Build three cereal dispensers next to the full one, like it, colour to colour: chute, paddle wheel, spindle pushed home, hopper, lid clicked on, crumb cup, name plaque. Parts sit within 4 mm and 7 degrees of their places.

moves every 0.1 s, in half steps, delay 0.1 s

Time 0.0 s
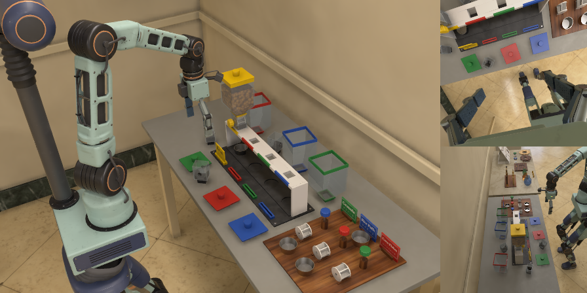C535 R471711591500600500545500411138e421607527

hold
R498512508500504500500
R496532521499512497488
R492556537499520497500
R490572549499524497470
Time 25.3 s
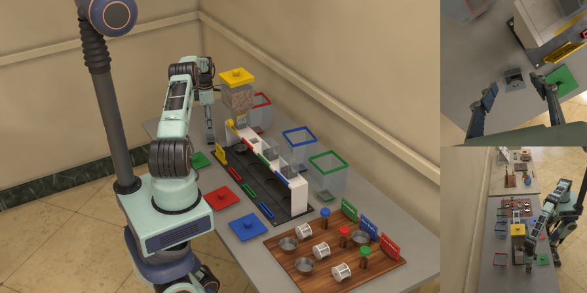C535 R471776695499600501512501401082e462676612

R500516500
hold
hold
R500498500500500500468
hold
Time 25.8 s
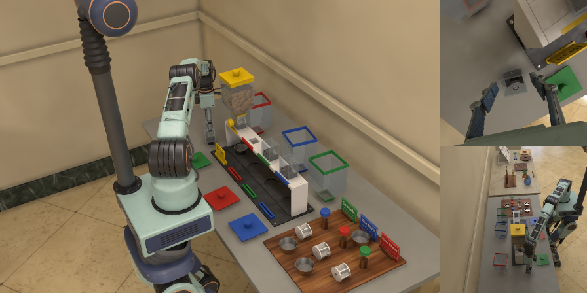C535 R471778695499600501512501401082e462678612

hold
hold
hold
hold
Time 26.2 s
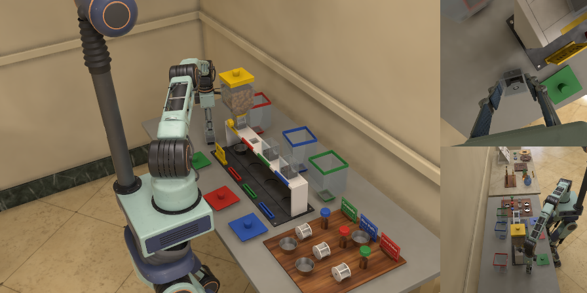C535 R471778695499600501512501401055e462677612

hold
R500500500500500500494
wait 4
R492482494
R482466482
R460460461503498499500
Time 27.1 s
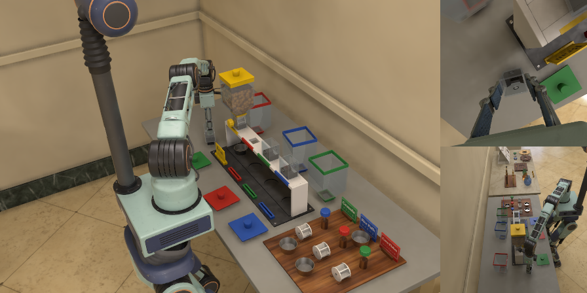C535 R470775694499600501512501401055e461672611

R441466440
R433468429500496500500
R436468424500494500500
R444470418502494501500
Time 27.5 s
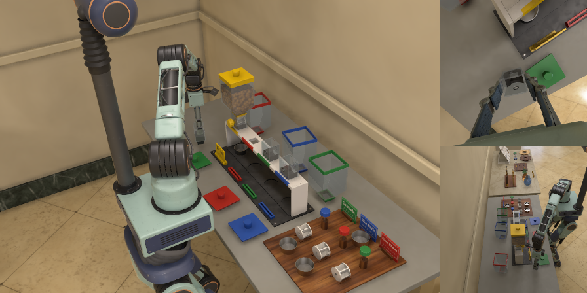C535 R457768681499600503514503401055e453650602

R450468415502494501500
R461466412503492499500
R472462408503492499500
R492458408503490499500
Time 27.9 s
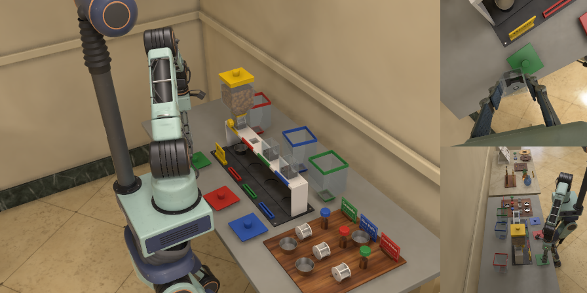C535 R447761662499600507520507402055e449632588

R514456410502488496500
R539456421502488496500
R560456432504488497500
R579460449504488497500
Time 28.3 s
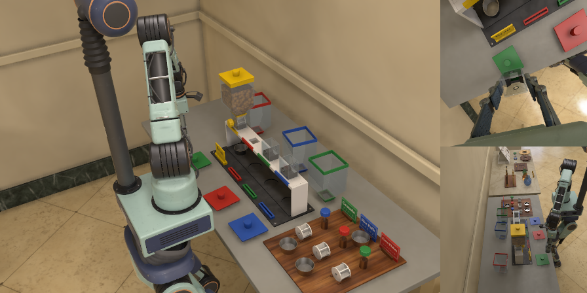C535 R452751644501599511529511405055e453618571

R589462463503490495500
R594466477501492494500
R596472485502492496500
R599474491502492496500
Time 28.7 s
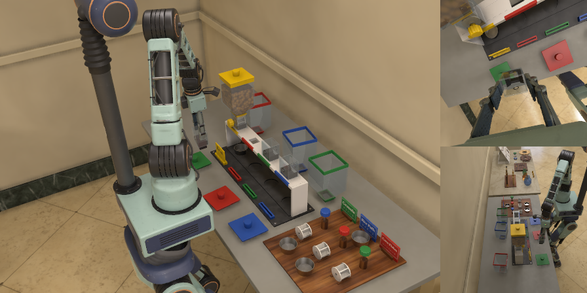C535 R471743636503599514536512408055e461613562

R601476497503492495500
R602476504503494495500
R602480508502494496500
R603482514502494496500
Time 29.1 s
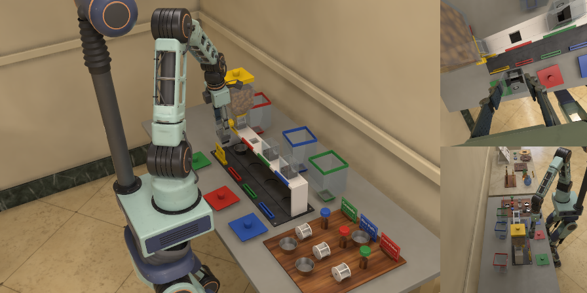C535 R494738636504599517542513410055e468614561

R598486515502496496500
R585494515502496496500
R566502512
R537520506
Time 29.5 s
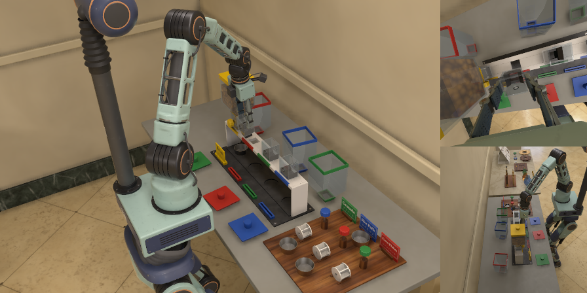C535 R514735639505598518545513412055e476617564

R512532502
R500522500
R498506499501500498500
hold
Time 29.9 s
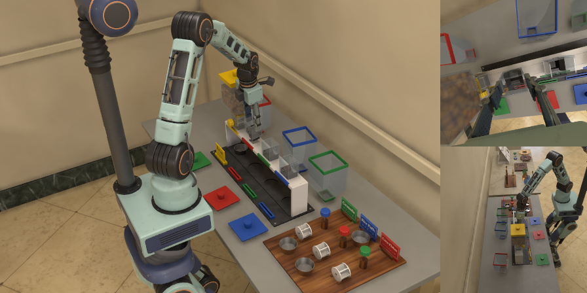C535 R517740640506598518545513412055e478618566

hold
R499508502
R499514502
R499514502
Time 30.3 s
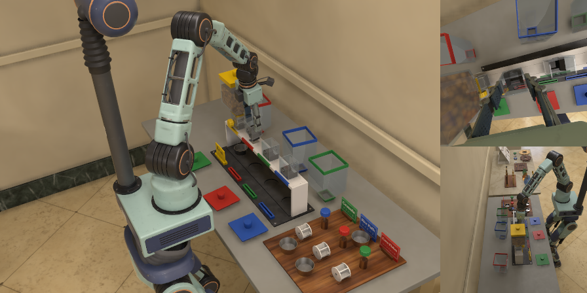C535 R517741640506598518545513412055e478619567

R498510499
R498504495
R497502492
hold
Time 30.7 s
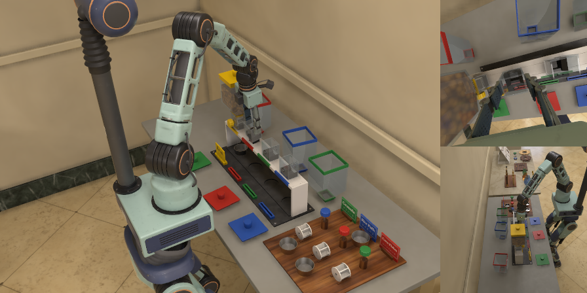C535 R516743639506598518545513412055e478619567

R498502499497500501500
R501504503494500503500
R502506505490500506500
R503506506488500505500
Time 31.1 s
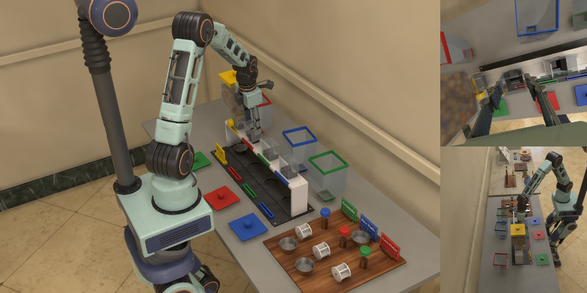C535 R517744640505599516545512412055e479621569

R502506505489500503500
R502508505489500503500
R503510506488500505500
R503512508488500505500
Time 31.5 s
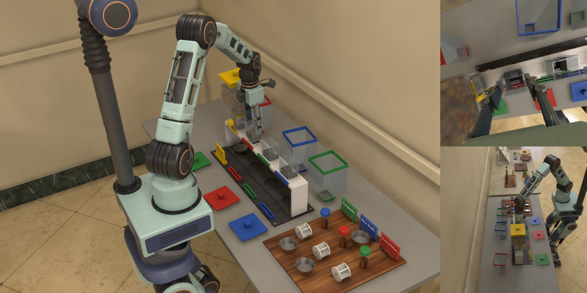C535 R517745642502600507545506411055e481625575

R503512508489500503500
R502514505494500503500
R501516503
R500512500
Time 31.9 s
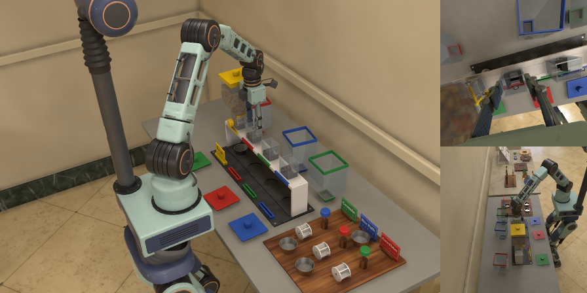C535 R518748643499600501545501411055e483629579

R500504500500500500500
Re495502506
hold
hold
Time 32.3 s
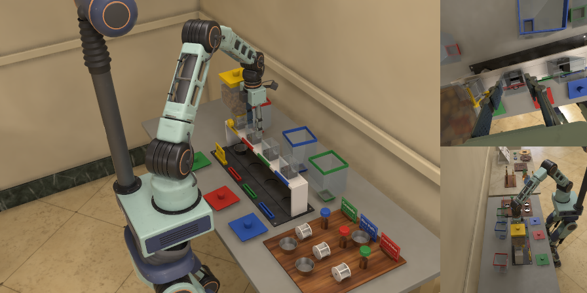C535 R518749643498600501545501411055e482629580

R500502500500500500515
hold
hold
hold
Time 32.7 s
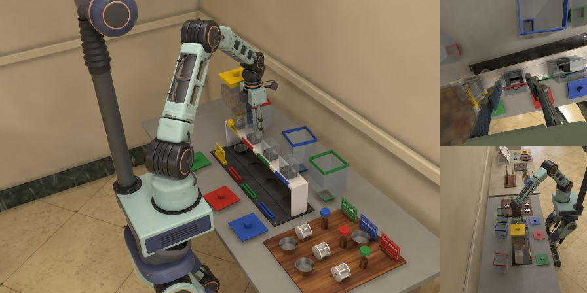C535 R518749643499600501545501411070e482629580

R500494500
R500476500
R502456496
R508450480501500503500
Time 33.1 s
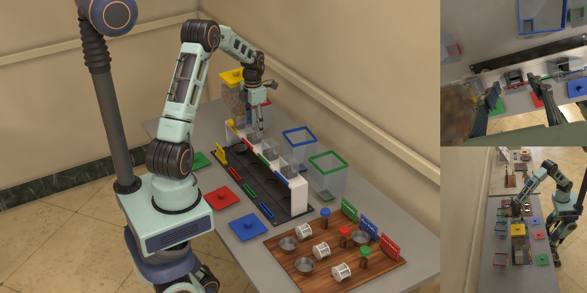C535 R518746643499600501545501411070e481627578

R517454455499498506500
R526464430499498511500
R532474413500498513491
R534482405501498514500
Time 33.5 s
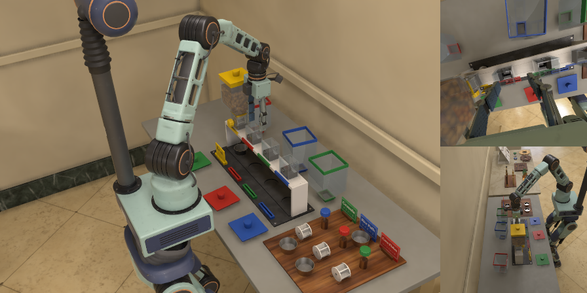C535 R522736631493600501546504411070e484621568

R533488407503498515482
R533490407506498514500
R534490405507500513491
R532490404508500511500
